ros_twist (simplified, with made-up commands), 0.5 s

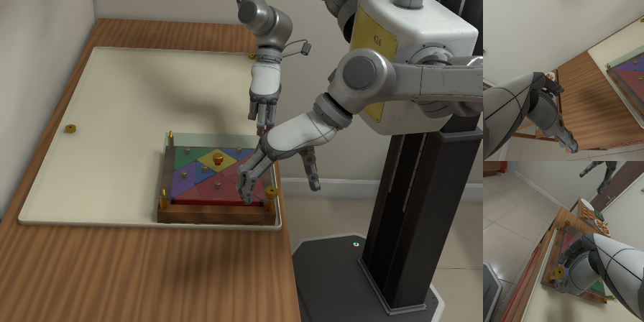R 376 34 108, 1 -1 -100, 37 93 -1, 35, tips 14 25 134, 26 76 135, 7 76 135, -11 44 71. L 472 422 234, 0 0 -100, -100 0 0, 104, tips 9 10 133, 25 -112 135, 6 -113 135, -11 -113 131. Base. Camera 750 1144 810, -23 -79 -57, -97 24 6

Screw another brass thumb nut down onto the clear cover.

right_twist: {linear: {x: 0.004, y: 0.003, z: -0.027}, angular: {x: 0.01, y: -0.01, z: 0.19}}
right_gripper: {position: 0.022}
right_thumb: {thumb_x: 0.001, thumb_y: 0.015, thumb_z: 0.000}
right_index: {index_x: 0.000, index_y: -0.018, index_z: 0.000}
right_middle: {middle_x: 0.000, middle_y: -0.015, middle_z: 0.000}
right_ring: {ring_x: 0.000, ring_y: 0.000, ring_z: 0.000}
left_twist: {linear: {x: 0.001, y: 0.000, z: 0.000}, angular: {x: 0.00, y: 0.00, z: 0.00}}
left_gripper: {position: 0.104}
left_thumb: {thumb_x: 0.000, thumb_y: 0.000, thumb_z: 0.000}
left_index: {index_x: 0.000, index_y: 0.000, index_z: 0.000}
left_middle: {middle_x: 0.000, middle_y: 0.000, middle_z: 0.000}
left_ring: {ring_x: 0.000, ring_y: 0.000, ring_z: 0.000}
cmd_vel: {linear: {x: 0.000, y: 0.000}, angular: {z: 0.000}}
